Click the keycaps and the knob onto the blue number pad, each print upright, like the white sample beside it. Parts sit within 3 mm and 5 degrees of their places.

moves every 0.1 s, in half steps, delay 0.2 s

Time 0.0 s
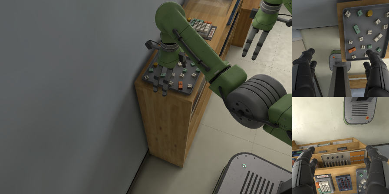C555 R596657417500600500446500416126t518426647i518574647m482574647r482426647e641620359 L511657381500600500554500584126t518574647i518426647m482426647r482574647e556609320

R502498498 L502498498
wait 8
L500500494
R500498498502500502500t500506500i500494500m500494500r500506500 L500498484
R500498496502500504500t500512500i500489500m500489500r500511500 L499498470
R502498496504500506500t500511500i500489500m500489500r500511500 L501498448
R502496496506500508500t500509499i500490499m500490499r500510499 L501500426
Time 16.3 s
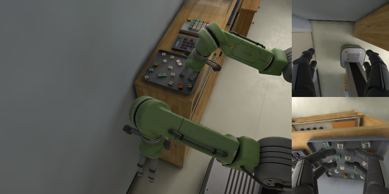C555 R532680405480594528449514415016t518484631i518516630m482516631r482484631e616647377 L496671314500600500543500590126t518574647i518426647m482426647r482574647e566629291

R502500500
hold
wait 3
R506500500500508500500
R508504500500516500500
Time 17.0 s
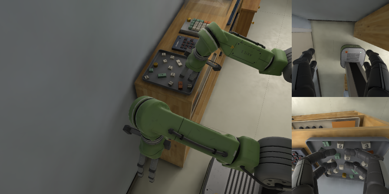C555 R532680405480594527452514414016t518484631i518516630m482516631r482484631e616647377 L496671314500600500543500590126t518574647i518426647m482426647r482574647e566629291

R506510500
R504514500500506500500
R502512500
R502508500500500502500
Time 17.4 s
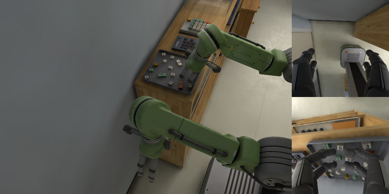C555 R533681405482594528445514417016t518484631i518516630m482516631r482484631e617647377 L496671314500600500543500590126t518574647i518426647m482426647r482574647e566629291

hold
hold
hold
Rt500507500i500495500m500495500r500505500
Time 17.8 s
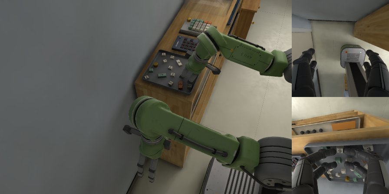C555 R533683405481594528445514418016t518484631i518516630m482516631r482484631e617647377 L496671314500600500543500590126t518574647i518426647m482426647r482574647e566629291

R502500498
Ri500495500m500495500r500505500
Rt500499499i500500499m500495500r500505500
Rm500495500r500505500
Rm500495500r500505500
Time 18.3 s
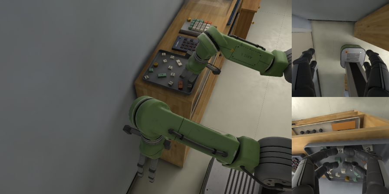C555 R533683405481594528445514418012t518488632i518515632m482512631r482488631e617647377 L496670314500600500543500590126t518574647i518426647m482426647r482574647e566629291

Rt500501499i500498499m500499499r500501499
Rt500503499i500495499m500497498r500503498
R502496500
R502494500t500503499i500495498
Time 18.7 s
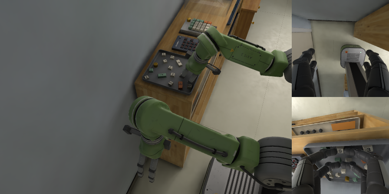C555 R533683405481594528445514418013t518486630i518515631m482507631r482493631e617647377 L496671314500600500543500590126t518574647i518426647m482426647r482574647e566629291

R502492500
hold
hold
hold
